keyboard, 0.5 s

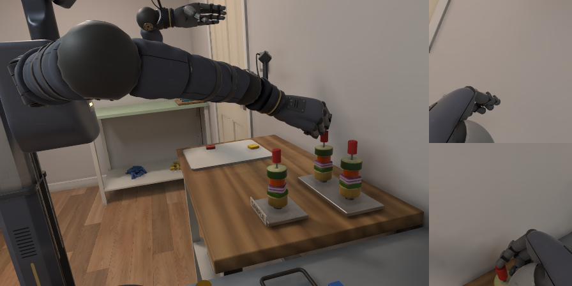R 230 169 658, 41 69 60, 86 -6 -51, 17, tips 15 24 124, 17 69 126, 7 43 74, -10 41 66, -22 39 60. L 13 -154 985, 86 30 -41, -50 36 -79, 96, tips 15 12 123, 21 -106 124, 4 -106 125, -13 -107 122, -28 -104 102. Camera 324, -2 28 96, 100 9 0

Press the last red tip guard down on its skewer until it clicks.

R> r9 z17 thumb 0 -13 0 index -3 16 -1 L> d6 f1
